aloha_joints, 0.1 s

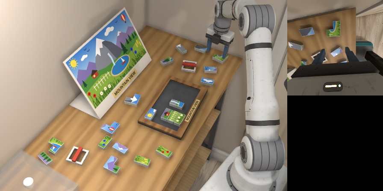R joints 46 41 82 1 57 39, 495 -442 83, 0 1 -100, -100 -9 0, 67. Torso joints 493. Base. Camera -88 724 1136, 45 -52 -73, -75 -66 0
[0.796, 0.717, 1.439, 0.010, 0.989, 0.678, 0.61, 0.493, 0.000, 0.000, 0.000]

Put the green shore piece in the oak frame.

[0.829, 0.810, 1.327, 0.004, 1.007, 0.665, 0.61, 0.493, 0.000, 0.000, 0.000]
